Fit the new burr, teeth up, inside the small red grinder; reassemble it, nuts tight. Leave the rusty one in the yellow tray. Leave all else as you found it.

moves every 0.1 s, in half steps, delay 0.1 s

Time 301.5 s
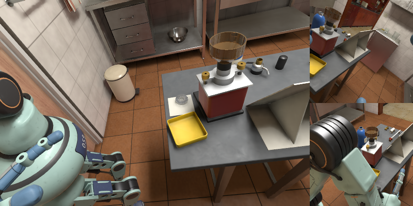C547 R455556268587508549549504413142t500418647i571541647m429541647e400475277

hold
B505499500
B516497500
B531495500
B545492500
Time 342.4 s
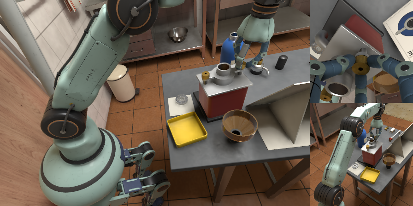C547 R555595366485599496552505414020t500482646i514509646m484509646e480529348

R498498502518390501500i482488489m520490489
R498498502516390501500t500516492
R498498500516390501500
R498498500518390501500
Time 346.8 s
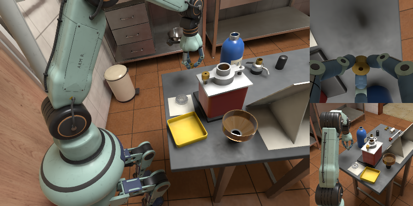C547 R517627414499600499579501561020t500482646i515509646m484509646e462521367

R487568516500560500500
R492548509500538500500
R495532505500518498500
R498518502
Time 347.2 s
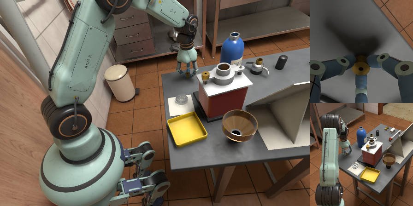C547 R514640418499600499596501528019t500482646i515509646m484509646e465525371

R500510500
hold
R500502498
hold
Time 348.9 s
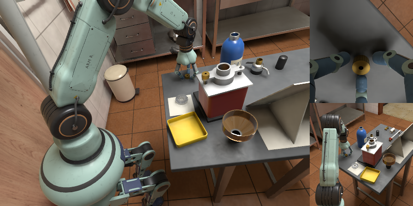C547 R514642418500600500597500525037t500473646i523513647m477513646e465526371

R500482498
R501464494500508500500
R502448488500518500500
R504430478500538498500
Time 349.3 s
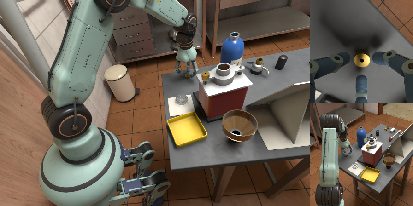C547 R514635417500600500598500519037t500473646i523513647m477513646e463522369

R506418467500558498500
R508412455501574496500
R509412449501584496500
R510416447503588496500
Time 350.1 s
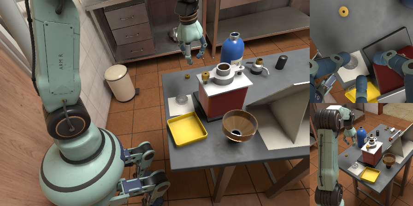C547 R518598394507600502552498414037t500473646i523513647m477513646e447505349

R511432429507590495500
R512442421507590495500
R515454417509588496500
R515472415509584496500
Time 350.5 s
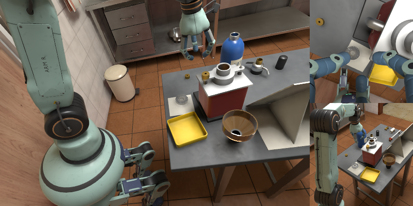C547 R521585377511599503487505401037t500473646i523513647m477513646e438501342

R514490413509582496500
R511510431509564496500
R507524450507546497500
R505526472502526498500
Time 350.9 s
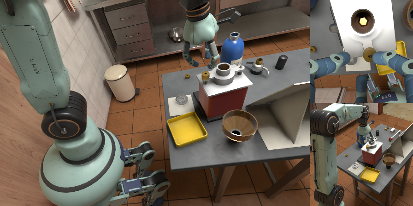C547 R524586362516599504441513420037t500473646i523513647m477513646e434500339

R502520488
R500512498
R500504500500500498500
hold
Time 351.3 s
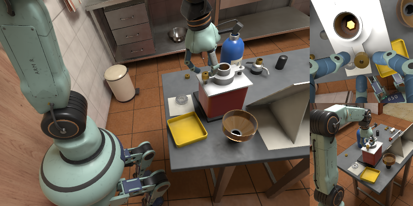C547 R524589360517599504438513423037t500473646i523513647m477513646e435500339

R500500500500500500500
hold
R500506502
R498512502498500500500
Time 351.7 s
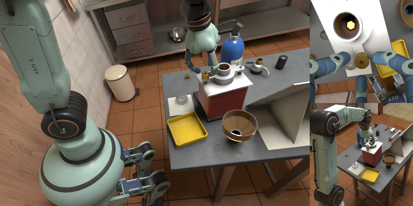C547 R524590360517599504438513423037t500473646i523513647m477513646e435500339

R498520502
R498524502
R498522500
R500514500
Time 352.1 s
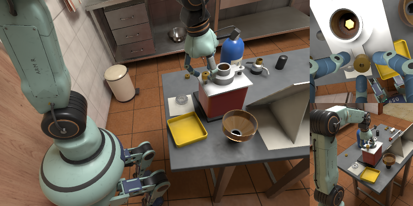C547 R524594361517599503438513423037t500473646i523513647m477513646e436500339

hold
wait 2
Rt500505500i495497500m504498500
hold
Rt500505500m504498500
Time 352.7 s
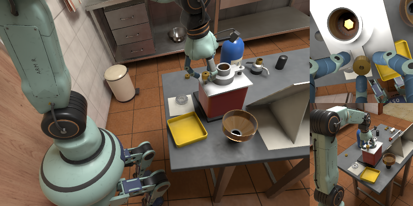C547 R524595361517599503438513423033t500476646i521512647m479512646e436500339

Rt500505500i495497500m504498500
Rt500505500i495497500m504498500
Rt500505500i495497500m504498500
Rt500499500i500500499m504497500
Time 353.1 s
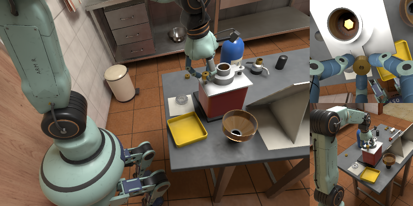C547 R524595361517599503438513423023t500481647i517510648m483510647e436500339

Rt500504498i494496497m504497498
R500502500t500511495i485491492m512493493
Rt500514493i482490490m514492491
R500500500498492500500t500513494i483490491m514492492
R500500500496478499500
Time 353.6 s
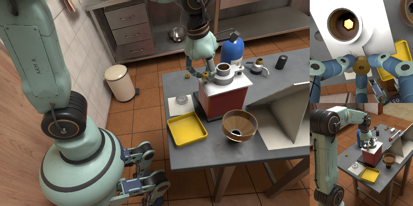C547 R524595361517599503438513422020t500482646i516510647m485509646e436500339

R500500500492450499500
R500500500488420498500
R500500500488424498500
R500500500494462499500t500513494i483487489m516492491
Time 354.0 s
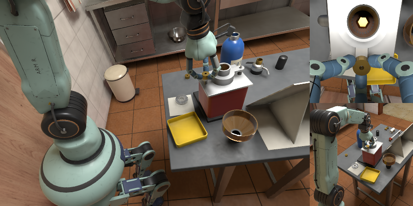C547 R524595361517599503483506402020t500482646i515510647m484508646e436500339

Rt500511495i485488491m514494493
hold
R500500500500500500500
hold
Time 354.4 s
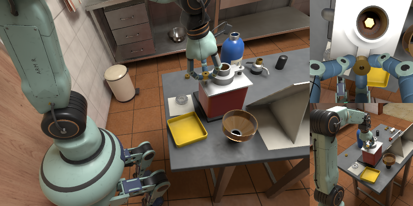C547 R524595361517599503487505401020t500482646i516510647m485509646e436500339

hold
R500500500492454499500
R500500500486410498500
R500500500484396497500
R500500498482396497500t500513494i482486488m517492491
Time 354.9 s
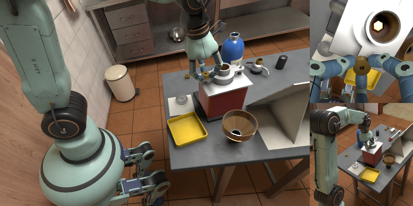C547 R524595361517599503529498404020t500483646i516510647m485509646e436500339

R500500498482394497500t500514494i480485487m519491490
R500500498482392497500t500512494i482486488m516493491
R500500498482392497500t500514494i480484487m518491490
R500500498482392497500t500512495i482485489m516492491
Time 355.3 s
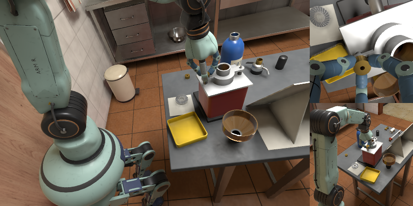C547 R524595361517599503583488446019t500483645i516510647m485509646e436500339

R502500498482394497500t500513494i480484486m518491489
R502500500483394495500t500514494m519490488
R502500500483394495500i479484486
R502500500482392497500i480484486
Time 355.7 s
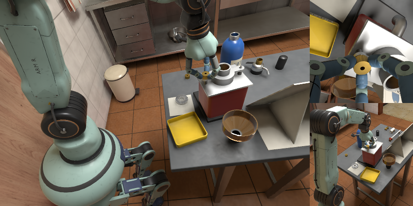C547 R524595360517598503592483535019t500483645i515510647m485509646e436500339

R502500500482394497500m520491488
R500500500484396497500
R500500500485394495500
R500500500483394495500
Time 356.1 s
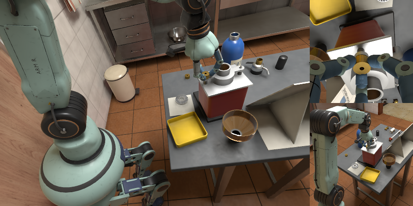C547 R524595360516599503538491592019t500483646i515510646m485509646e436500339

R500500500483392495500
R502500500482392497500i482484488
R500500500483394495500
R500500500483392495500
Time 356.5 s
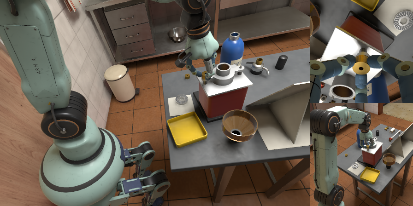C547 R524595361516599503459504591019t500482646i515509646m485509646e436500339

R500500500484394497500
R502500500484394497500
R502500500485394495500
R500500500485400495500
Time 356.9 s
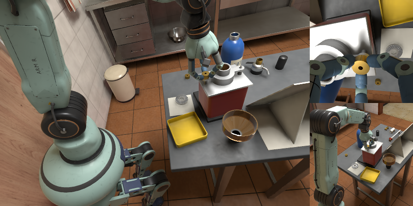C547 R524595361516599503407514533019t500481647i515508646m485509646e436500339

R500500500491438496500
Rt500517491i482487489m518492489
hold
hold
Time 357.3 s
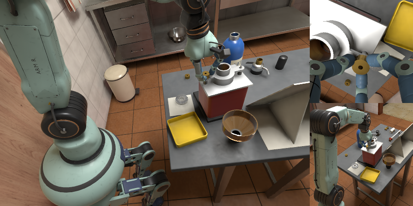C547 R524595361517599503402517496019t500481647i516507646m486509645e436500339

Rt500509496i490493495m509496496
Rt500499500i499500500m500500501
R502498498500504500500t500498500i502501500m498501500
R502498498502516500500t500496500i503502500m497502500
R500498500508552501500t500496500i503501500m497502499
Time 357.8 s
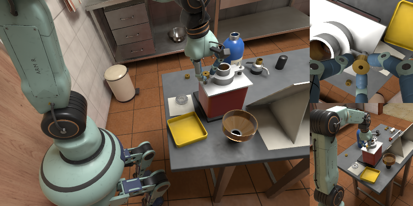C547 R524595361517599503401517499024t500479647i517509646m484510646e436500339

R500496500516590501500
R500496500518610501500
R500498500518612503500i501501500m499500501
R500500500518610503500i501502500m498500501
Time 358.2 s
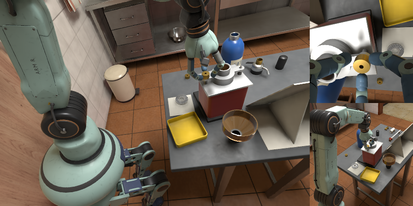C547 R524594361518598503423512562030t500475647i520510646m481512645e436500339

R500502500518612503500t500500499
R500500500518614503500
R500500500518612503500
R500500500520612504500
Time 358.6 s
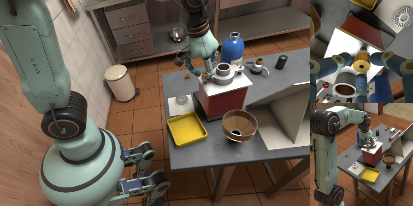C547 R524594361517598503506496600031t500476646i521511646m480512646e436500339

R500500500520612504500
R500500500518614503500
R500500500518612503500
R500500500518612503500
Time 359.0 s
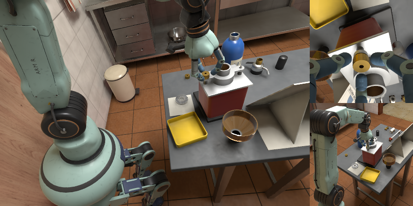C547 R524594361517598503572485568032t500475646i521512646m480512646e436500339

R500500500518610503500
R500500500518614503500
R500500500518614503500
R500500500518612503500
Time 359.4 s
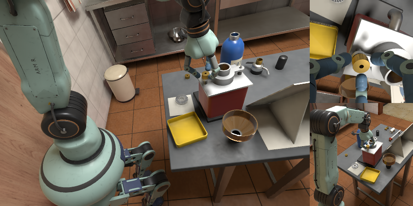C547 R524594361517599503598484489032t500475646i521512646m480512646e436500339

R500500500518610501500
R500502500518612501500
R498502500518612503500
R500504500518612503500
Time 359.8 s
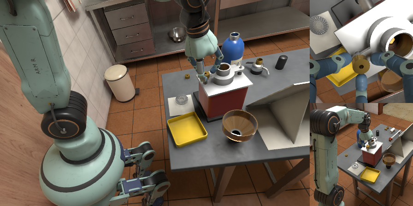C547 R524594361517599503547494412032t500475646i521512646m480512646e436500339

R500504500518604503500
R500502500510564502500
R500500500504524501500
hold
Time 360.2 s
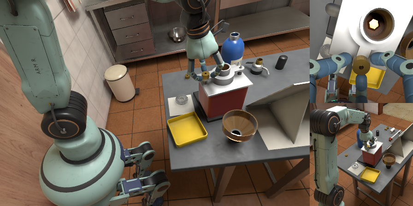C547 R524595361517599503499503400032t500475646i521512646m480512646e436500339

hold
Rt500504500i496498500m503498500
R500500500500498500500
R500500500498494500500t500504500i496498500m503498500
R500500500496482499500t500504500i496498500m504498500
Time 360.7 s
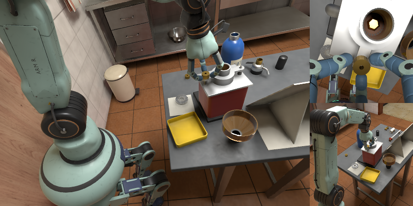C547 R524595361517599503500503400026t500479646i518510647m482510646e436500339

R500500500492446499500t500504500i499500500
R500500500486408498500t500504500m500501500
R500500500482392497500t500505498i492495496m507497497
R500502498482390497500t500510495i484490492m515493492
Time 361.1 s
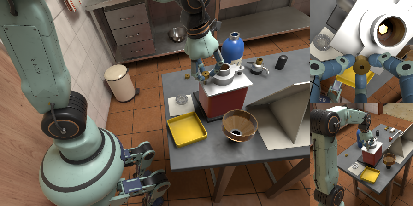C547 R524595361517598503547495412023t500482647i517511647m482509647e436500339

R500502498482386497500t500515492i479487487m522489487
R500500498482388497500i480488488
R500500498482388497500t500513493m520490488
R500500498482388497500
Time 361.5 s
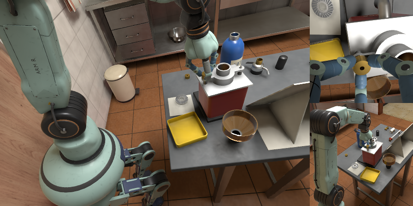C547 R524595361517598503594485468019t500483646i516509646m484508646e436500339

R500498498482390497500
R500498498480390496500
R502498498480388496500
R502498500482388497500m522491487
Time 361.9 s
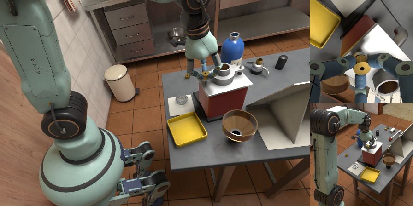C547 R524595361517599503579485559019t500483645i515509646m483508646e436500339

R502498500483386495500
R500498498481386494500i483489490
R500498500481390494500
R502498500480388496500
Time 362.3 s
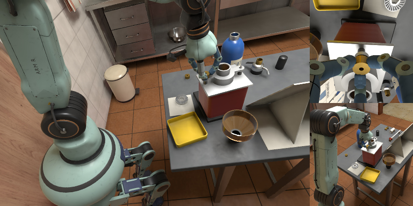C547 R524595361517599503507496600019t500483645i514509645m483508647e436500339

R502498500482386497500
R502498500483386495500i484490492m524493487
R500498500483390495500
R500498500481386494500
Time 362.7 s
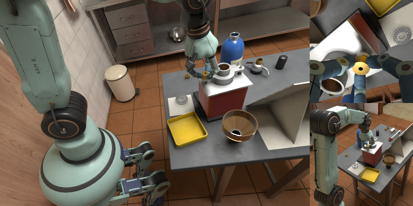C547 R524595360517599503430509571019t500482646i514508644m483508646e436500339

R500500500481388494500
R500500500483394495500
R500500500491436496500
R500500500496478499500
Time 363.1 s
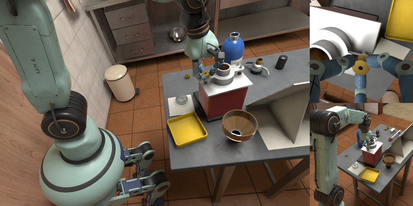C547 R524595361517598503401517499019t500482646i515507645m484508646e436500339

hold
R500500500500500498500t500515493i482493491m521492488
hold
hold
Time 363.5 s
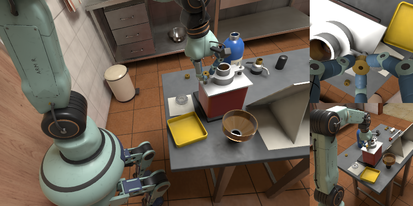C547 R524595361517598503402517495019t500482646i516507645m484508646e436500339

Rt500511495i486495494m516494492
R500500500502502500500t500504498i495498498m506498497
R500500500502506500500t500499500i501500500m499500500
R500500500502514498500t500497500i502501500m497502500
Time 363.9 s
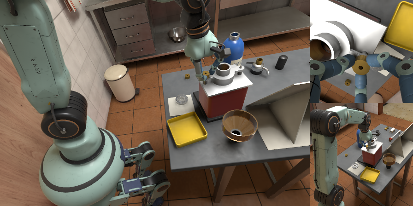C547 R524595361517599503402517496021t500481646i516507645m484509646e436500339

R500498500508552499500t500496500i503502500m497502500
R500496500516592503500
R500496500518610503500
R500498500518612503500i501501500m499501500
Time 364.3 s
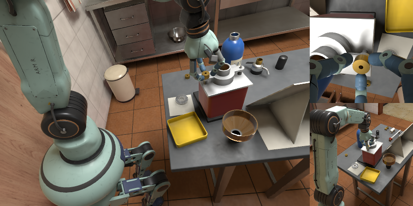C547 R524594361517598503416513553028t500477647i519509645m481510646e435500339

R500498500518612503500t500499500i501502501
R500500500518612503500i501502501m499501501
R500500500518612503500i501502501
R500500500518612503500
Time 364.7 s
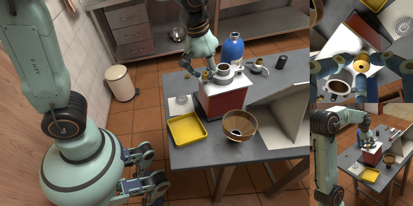C547 R524594361517598503474502596031t500476647i520511646m480511646e435500339

R500500500520614504500
R500500500518612503500
R500500500518610503500
R500500500518612501500
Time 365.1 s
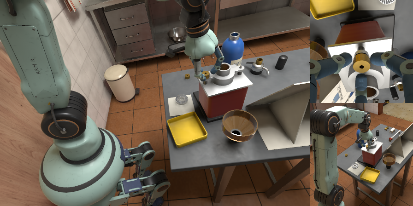C547 R524594361517598503563487576031t500476647i521512646m479512647e435500339

R500500500518612501500
R500500500518610503500
R500500500520612504500
R500500500520614504500
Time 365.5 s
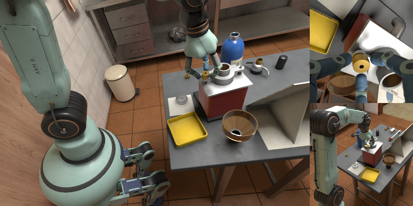C547 R524594361518598503598482500031t500476647i521512646m479512647e435500339

R500500500518612503500
R500500500518610503500
R500502500518612503500
R500504500518612501500
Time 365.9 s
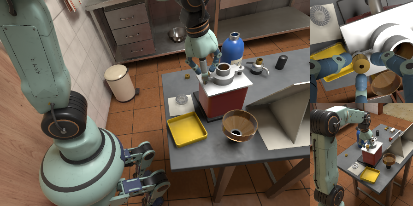C547 R524594361517598503565491425031t500476647i521512646m479512647e436500339

R500504500518614501500
R500502500518604503500
R500502500512566502500
hold
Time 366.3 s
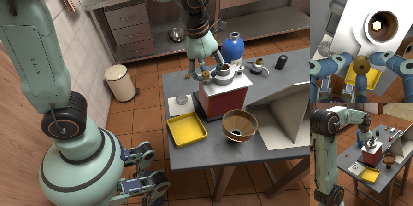C547 R524594361517598503503503400031t500476647i521512646m479512647e436500339

hold
hold
Rt500505500i496498500m505497500
R500500500500498500500
R500500500498494500500t500505500i496498500m505497500
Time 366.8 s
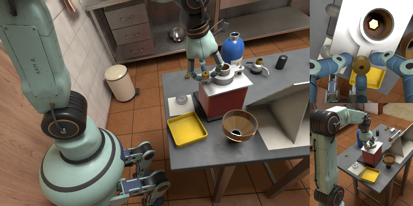C547 R524595361517598503500503400030t500477647i520511647m480511647e436500339

R500500500496484499500t500505500i496498500m505497500
R500500500492446499500t500501500i499500500m502499499
R500500500486408498500t500506497i492495496m509495495
R500500500482392497500t500512494i485490491m517492490
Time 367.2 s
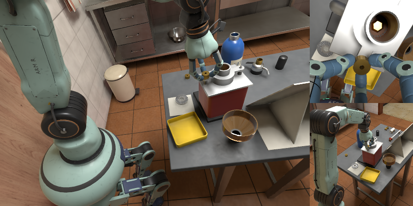C547 R524594361518598503519500402023t500481647i517511647m483509648e436500339

R502500500480388496500t500517491i480486487m522489487
R502500500482390497500m521490488
R500498500482388497500t500515493i482486488
R500498500482388497500t500514493i483485488m521491488
